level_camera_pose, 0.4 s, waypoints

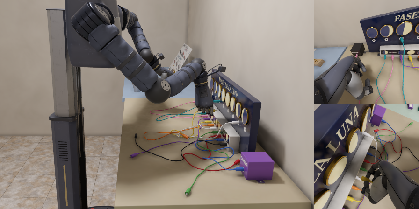R 254 452 1365, 27 83 49, 4 50 -87, 0, tips 18 36 106, 19 57 108, 7 45 62, -10 43 56, -22 42 51. L 84 421 1634, 20 94 -28, -81 0 -59, 12, tips 17 -28 106, 17 -66 107, 6 -44 74, -10 -40 66, -21 -39 59. Base. Camera 558, 1 30 96, 100 -2 0
R564613591527583549504550413000t500500500i500500500m500500500r500500500l500500500 L521605658520594472419500441012t500500500i500500500m500500500r500500500l500500500 B500500500

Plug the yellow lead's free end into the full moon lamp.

R568613591527583549503550414000t503523484i505477482l501499501
